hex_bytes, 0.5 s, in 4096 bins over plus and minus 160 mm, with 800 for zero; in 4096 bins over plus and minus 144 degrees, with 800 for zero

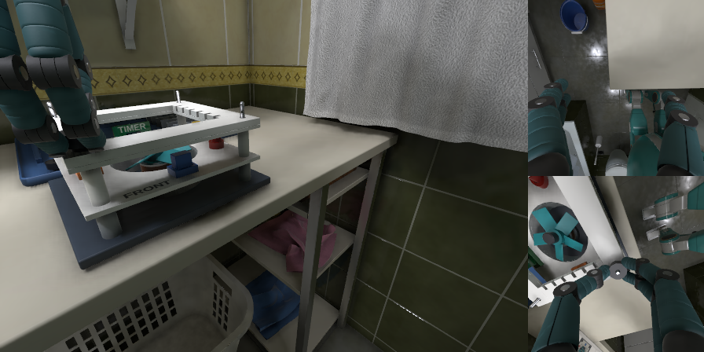R -141 45 178, 1 100 0, 39 0 -92, 14, tips 0 -15 145, 12 15 146, -12 16 146. L -394 -8 -41, 0 100 0, 76 0 65, 126, tips 0 75 145, 12 -74 147, -12 -74 147. Base. Head -40 26. Camera 896, 0 44 90, 100 0 0

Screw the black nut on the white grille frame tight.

80F80C7FC8027FBB6BFFF8008357D88007D27E88007D17EB800800800800800800000800800800800800800800800800800800800800800
